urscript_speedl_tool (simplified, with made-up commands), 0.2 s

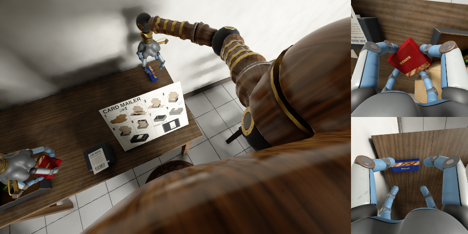R -157 749 736, -2 100 4, -41 3 -91, 110, tips 0 -65 179, 64 0 178, 0 65 178, -65 0 179. L -617 738 78, 6 99 11, -26 12 -96, 82, tips 0 50 178, 51 0 178, 0 -51 178, -51 0 178. Base. Camera 1682, 0 91 42, 100 0 0

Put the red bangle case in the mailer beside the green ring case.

right: speedl(in_tool([-0.096, -0.011, 0.140, -0.13, 0.15, -0.44]), a=5)
right: rq_move(111)
right: set_thumb([0.000, 0.000, 0.000])
right: set_index([0.000, 0.000, 0.000])
right: set_middle([0.000, 0.000, 0.000])
right: set_ring([0.000, 0.000, 0.000])
left: speedl(in_tool([-0.172, 0.161, -0.002, 0.00, -0.01, 0.17]), a=5)
left: rq_move(167)
left: set_thumb([0.000, 0.000, 0.000])
left: set_index([0.000, 0.000, 0.000])
left: set_middle([0.000, 0.000, 0.000])
left: set_ring([0.000, 0.000, 0.000])
set_base([0.000, 0.000, 0.00])
